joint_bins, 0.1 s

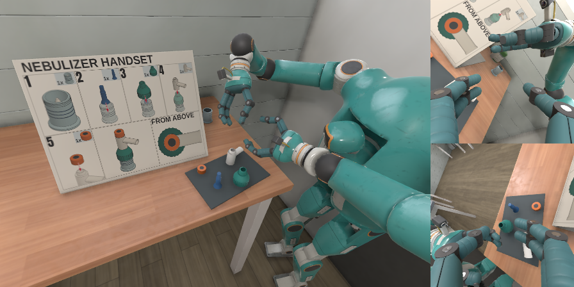R joints 69 55 -30 104 101 -77 115, 478 -73 191, 13 69 -71, 61 -63 -49, 39, tips 0 -29 145, 12 28 147, -12 28 147. L joints 103 58 -106 137 -26 -42 -101, 405 -57 157, 51 -84 -18, -50 -45 74, 68, tips 0 43 145, 12 -42 147, -12 -42 147. Torso joints 482. Base. Camera 606 421 520, -12 -75 -65, -99 10 7

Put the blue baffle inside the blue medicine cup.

136 120 118 123 117 124 126 79 128 128 128 128 128 128 128 128 128 144 104 122 119 150 113 108 138 128 128 128 128 128 128 128 128 128 128 128 128 128
